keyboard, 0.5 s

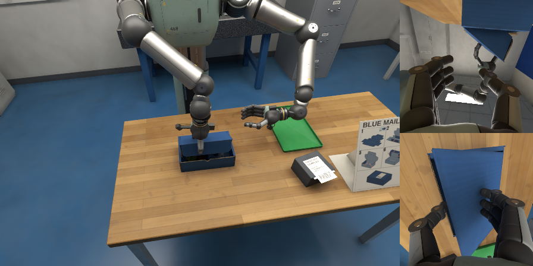R -35 735 644, -6 98 17, -7 -17 98, 61, tips 0 -44 145, 23 34 146, 0 34 146, -23 36 147. L 181 706 753, -99 9 -6, 6 -1 -100, 49, tips 0 34 145, 23 -33 146, 0 -33 146, -23 -32 146. Base. Camera 869, -3 72 69, 100 4 0

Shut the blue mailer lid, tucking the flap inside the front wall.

R> d3 f16 s8 i9 j1 x15
